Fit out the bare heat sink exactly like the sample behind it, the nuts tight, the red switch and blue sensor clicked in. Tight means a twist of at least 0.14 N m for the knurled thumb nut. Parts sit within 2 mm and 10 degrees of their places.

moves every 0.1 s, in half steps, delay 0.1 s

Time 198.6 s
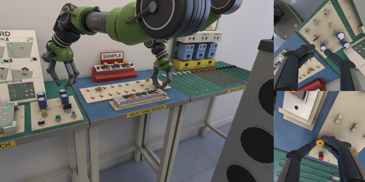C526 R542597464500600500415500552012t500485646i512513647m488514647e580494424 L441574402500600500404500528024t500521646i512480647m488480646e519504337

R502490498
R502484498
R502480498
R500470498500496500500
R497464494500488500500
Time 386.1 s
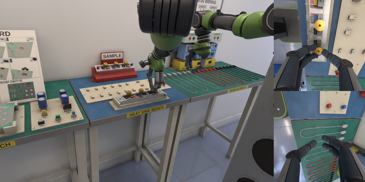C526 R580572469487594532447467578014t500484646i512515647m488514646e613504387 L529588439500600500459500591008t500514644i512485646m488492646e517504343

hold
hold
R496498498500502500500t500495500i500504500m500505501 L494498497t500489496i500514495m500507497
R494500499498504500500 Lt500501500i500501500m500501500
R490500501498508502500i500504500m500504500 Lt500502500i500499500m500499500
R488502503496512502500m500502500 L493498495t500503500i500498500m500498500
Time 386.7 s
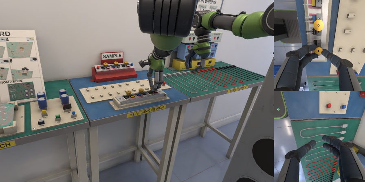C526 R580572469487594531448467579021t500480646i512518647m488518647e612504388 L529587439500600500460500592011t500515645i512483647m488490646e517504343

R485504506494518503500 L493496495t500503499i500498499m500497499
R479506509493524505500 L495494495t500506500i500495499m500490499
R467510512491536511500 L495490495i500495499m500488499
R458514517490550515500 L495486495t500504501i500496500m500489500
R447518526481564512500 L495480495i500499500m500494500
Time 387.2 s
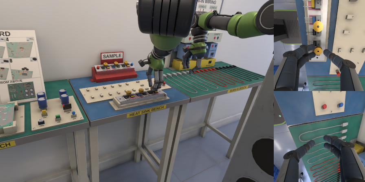C526 R575574472488595529465469588023t500479646i512519647m488519647e609504394 L528586438499600500460500592025t500521645i512478646m488480646e517504342

R439522531473574509500 L491476495500496498500t500502501m500499501
R436524536469578508500 L475478489500490498500i500501500
R434526534471580507500 L452482484500484500500m500502500
R436526534474582505500 L424486473500474500500m500502500
R433524532476582503500 L403486465500468500500m500501500
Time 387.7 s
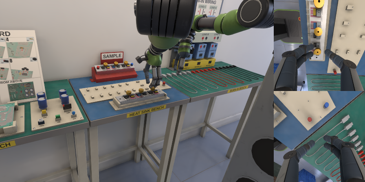C526 R562580479495599515520487597023t500479646i512519647m488519647e601500413 L522582437500600500454500589029t500523646i512477646m488477646e516504338

R433524532478584501500 L390484459500464500500
R433524532482582500500 L386484457500462500500
R437524532486580500500 L384486457500460502500
R441522529492576499500 L384486459500460502500
R447520526496568500500 L382484460500460502500
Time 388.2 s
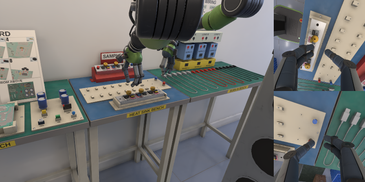C526 R548585486500600501573499568023t500479646i512519647m488519647e593493427 L498579429501600500432500573028t500523646i512478646m488478647e516504331

R454518522500560500500 L382484460498460502500
R464514516502548502500 L382484460498460502500
R473510513502536502500 L384484459500462502500
R485510508502522502500 L384484459500462502500
R492510503502512502500 L387484461500462502500
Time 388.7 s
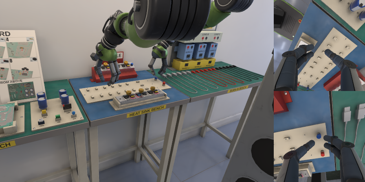C526 R539589491501600499594500535023t500479646i512519647m488519647e590490430 L473576420501600500413501550028t500523646i512478646m488478647e516504331

R496508500 L401486467498466502500
R500504500500502500500 L420490473498472502500
L445492480498482502500
R502500498 L464494486500488502500
hold
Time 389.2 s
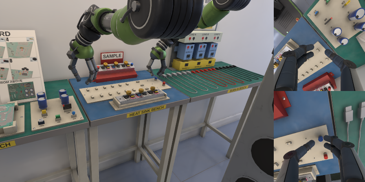C526 R538591491500600500595500532023t500479646i512519647m488519647e589490431 L454574415501600500405501530028t500523646i512478646m488478647e515504336

hold
L500498498
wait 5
R500498496
hold
hold
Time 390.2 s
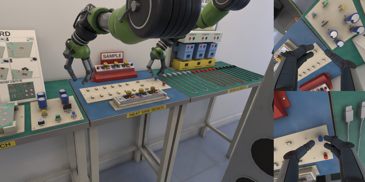C526 R538591491500600500595500532023t500479646i512519647m488519647e589490431 L453573414500600500404500529028t500523646i512478646m488478647e514504336

R502498498
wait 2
R502504500
R504510502
R502516502
R502518500
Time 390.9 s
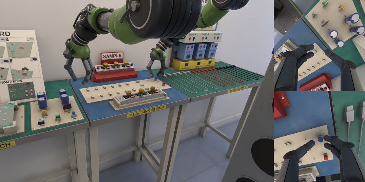C526 R538593491500600500595500532023t500479646i512519647m488519647e588488434 L453573414500600500404500529028t500523646i512478646m488478647e514504336

R500514500
R502510498
R502504498
hold
hold
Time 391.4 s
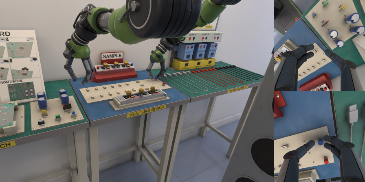C526 R538595492500600500595500532023t500479646i512519647m488519647e586485437 L453573414500600500404500529028t500523646i512478646m488478647e514504336

hold
Rt500505500i500494500m500495500
hold
Rt500505500m500495500
Rt500505500i500494500m500494500
Rt500505500i500494500m500495500
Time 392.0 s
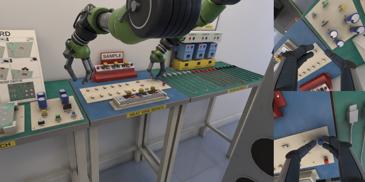C526 R538595492500600500595500532012t500485646i512513647m488514647e586485437 L453573414500600500404500529028t500523646i512478646m488478647e514504336

Rt500505500i500494500m500494500
Rt500506500i500494500m500499500
Rt500503499i500497499m500497499
Rt500508496i500493497m500492497
Rt500513493i500489494m500487494
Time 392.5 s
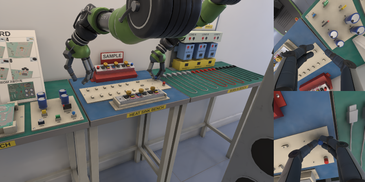C526 R538595492500600500595500532005t500488646i512509647m488511647e586485437 L453573414500600500404500529028t500523646i512478646m488478647e514504336

Rt500510495i500491496m500490496
Rt500510496i500491496m500490496
hold
Ri500491496
hold
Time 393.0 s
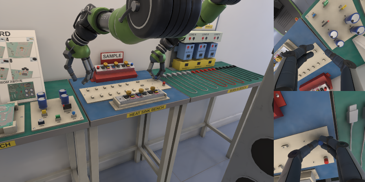C526 R538595492500600500595500532003t500489645i512508647m488510647e586485437 L453573414500600500404500529028t500523646i512478646m488478647e514504336

Rt500511495i500490496
Rm500490496
R502496498t500512495
R502492498
R502490498m500489496
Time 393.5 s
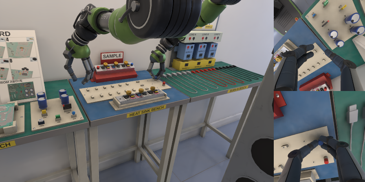C526 R538595492500600500595500532003t500490645i512509647m488510647e586485437 L453573414500600500404500529028t500523646i512478646m488478647e514504336

R502486496i500489495
R502484496t500512495m500489495
R501478494i500488495m500488495
R501470492500496500500t500513494
R503468475500486500500
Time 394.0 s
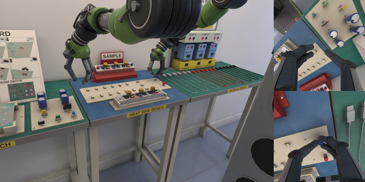C526 R538591491500600500595500532002t500490645i512508647m488510647e589489432 L453573414500600500404500529028t500523646i512478646m488478647e514504336

R503470455500472500500
R502474431500460500500t500514494
R502474411500448500500
R502476401500440500500
R504476395500436500500
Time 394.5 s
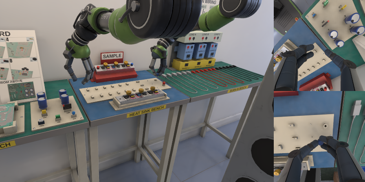C526 R538585477500600500581500559002t500490645i512508647m488510647e594497418 L453573414500600500404500529028t500523646i512478646m488478647e514504336

R504478395500436500500
R503478393498436500500
R502482395498436500500
R502488397498436500500
R503496405500442500500
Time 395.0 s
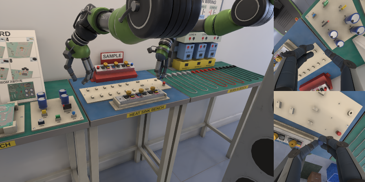C526 R538581454500600501543499590002t500490645i512508647m488510647e598501405 L453573414500600500404500529028t500523646i512478646m488478647e514504336

R504502415498448498500
R502512435498460498500
R501526460498474500500
R502532480500488500500
R501528492
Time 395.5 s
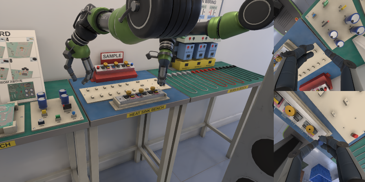C526 R538585441500600500517500599002t500490645i512508647m488510647e599502400 L453573414500600500404500529028t500523646i512478646m488478647e514504336

R502518498
R502510500
R502506500t500513494i500487494m500487494
hold
hold
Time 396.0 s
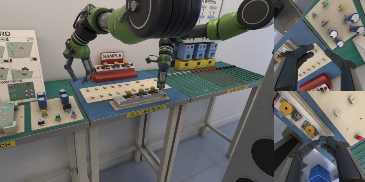C526 R538588441500600500517500599002t500490645i512508647m488510647e599502401 L453573414500600500404500529028t500523646i512478646m488478647e514504336

hold
hold
R502500498
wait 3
R500500498
R498504500
R498508500
R500510500
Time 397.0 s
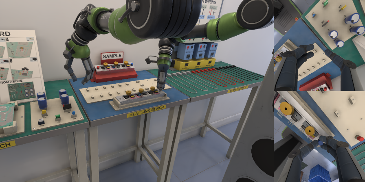C526 R538588441500600500517500599002t500490645i512508647m488509647e598502401 L453573414500600500404500529028t500523646i512478646m488478647e514504336

R500510498
R500510498
R502508498
hold
hold
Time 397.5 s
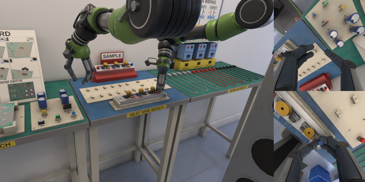C526 R538591441500600500517500599002t500490645i512508647m488509646e597502402 L453573414500600500404500529028t500523646i512478646m488478647e514504336

hold
Rt500512494i500490495m500490495
Rt500505498i500497498m500497498
Rt500496500i500505500m500504500
Rt500493501i500508500m500507500
Rt500492501i500508500m500507500
Ri500507500m500506500
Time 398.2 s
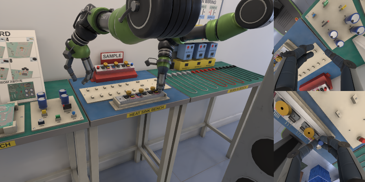C526 R538591441500600500517500599011t500485645i512513646m488514646e597502402 L453573414500600500404500529028t500523646i512478646m488478647e514504336

Ri500503500m500502500
Ri500501500
Ri500499500m500499500
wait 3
R500496498
R500494498
R500494498
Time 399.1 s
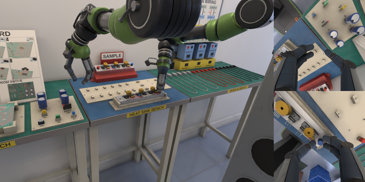C526 R538590441500600500517500599018t500482645i512517646m488517646e597502402 L453573414500600500404500529028t500523646i512478646m488478647e514504336

R502494498
hold
Rt500501500
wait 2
Rt500503500i500498500m500498500
Rt500505500i500496500m500496500
Rt500505500i500496500m500496500
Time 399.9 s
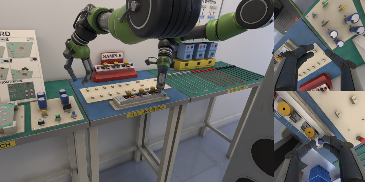C526 R538590441500600500517500599016t500483646i512516646m488516646e598502401 L453573414500600500404500529028t500523646i512478646m488478647e514504336

Rt500505500i500496500m500496500
Rt500505500i500495500m500496500
Rt500505500m500495500
Rt500500499i500495500m500501500
Rt500505498i500497499m500497499
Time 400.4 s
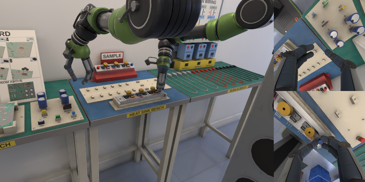C526 R538589441500600500517500599006t500489646i512511647m488512647e598502401 L453573414500600500404500529028t500523646i512478646m488478647e514504336

Rt500511495i500494497m500492497
Rt500514494i500492496m500489496
Rt500511495i500493496m500492496
Ri500492497m500492497
hold
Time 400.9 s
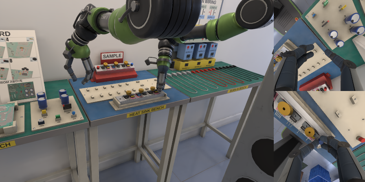C526 R538590441500600500517500599003t500491645i512510646m488511646e598502401 L453573414500600500404500529028t500523646i512478646m488478647e514504336

R500500500t500511496i500492497m500491497
R502504500t500511495
R502508500i500491496m500491496
R502512500t500513494i500490496m500490496
R502516500t500514493i500489495m500489495
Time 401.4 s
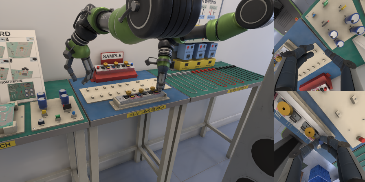C526 R538590441500600500517500599002t500491645i512510646m488510646e597502402 L453573414500600500404500529028t500523646i512478646m488478647e514504336

R502518500i500490496
R502518500
R502518500t500514494
hold
hold
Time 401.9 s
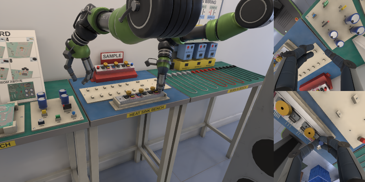C526 R538591441500600501517499599001t500491644i512509645m488510645e597502402 L453573414500600500404500529028t500523646i512478646m488478647e514504336

R502510500
R502504500
R502500500
R502496500
R502492500
R502490500
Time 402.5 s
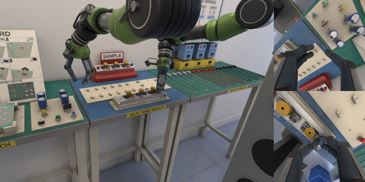C526 R538590441500600500517500599002t500491644i512509646m488510645e598502401 L453574414500600500404500529028t500523646i512478646m488478647e514504336

hold
R500492500
hold
hold
hold
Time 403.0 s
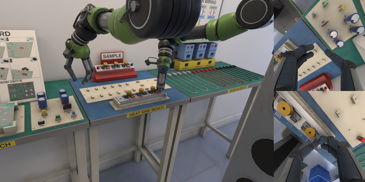C526 R538590441500600500517500599002t500491645i512510646m488511646e598502401 L453573414500600500404500529028t500523646i512478646m488478647e514504336

hold
hold
R500498500
R500500500
hold
R500502502
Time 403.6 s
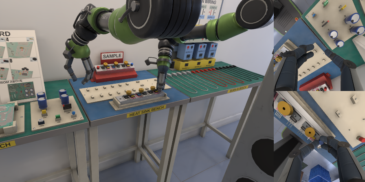C526 R538590441500600500517500599002t500491645i512510646m488511646e598502401 L453573414500600500404500529028t500523646i512478646m488478647e514504336

hold
R500502500
R500500500
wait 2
Rt500511495i500491496m500491496 L498498496t500498500i500502500m500502500
Rt500504499i500497499m500496499 L495498493t500496499
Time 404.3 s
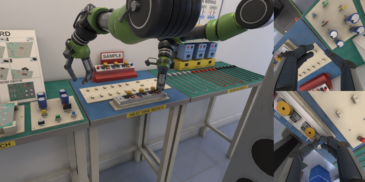C526 R538590441500600500517500599002t500491645i512509646m488511646e597502402 L453573414500600500404500529028t500523646i512478646m488478647e514504336

R500496500t500499500i500501500m500501500 L491500489t500498500
Rt500498500i500502500m500502500 L488500483t500495498i500503499m500503499
R500494500t500497500i500503500m500503500 L479500474t500501500i500501500m500501500
R500492500t500496500i500504500m500504500 L469498461
R502488498t500491500i500508500m500509500 L453498443
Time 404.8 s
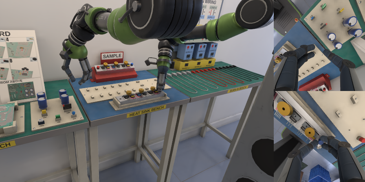C526 R538590441500600500517500599008t500488645i512512646m488514646e598502401 L449573411500600500404500529022t500519645i512480646m488481646e515504335

R504486498m500508500 L439498429
R502480498m500504500 L437500425
R502474500500498500500 L444498432
R505470511500488500500 L460498448
R511470527500476500500 L474498467
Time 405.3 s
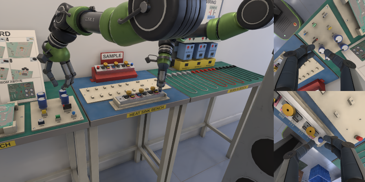C526 R538586441500600500516500599023t500480645i512519646m488520646e599502401 L437573397500600501404500529024t500521645i512480646m488480646e516504333

R518478550504456504500 L486498484
R524488566509440507500
R529498577513430509500
R530506581513426505500 L502498498
R528516581504426496500
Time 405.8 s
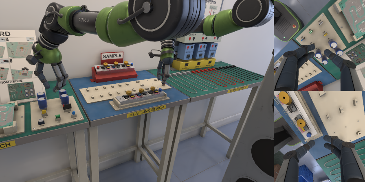C526 R542583454495600505478494597023t500479645i512519646m488520646e595501407 L434573394500600500404500529024t500521645i512480646m488480646e516504333

R525524578494428487500
R523524572490436487500
R519522562493444491500
R516516548497456494500
R514512535500466498500
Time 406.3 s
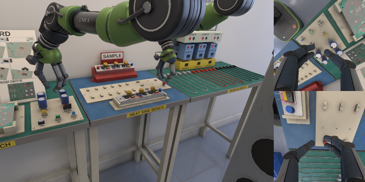C526 R547588470499600500435499576023t500479645i512519646m488520646e583492423 L434573394500600500404500529024t500521645i512480646m488480646e516504333

R511510521502478498500
R507510511502488500500
R502508504
R502506502
hold
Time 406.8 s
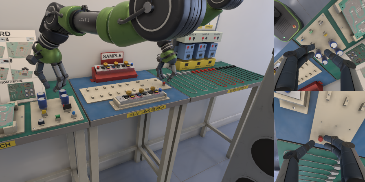C526 R549590474500600500425500566023t500479645i512519646m488520646e581489427 L434573394500600500404500529024t500521645i512480646m488480646e516504333

hold
R502500498
hold
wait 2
R502504498
R502510496
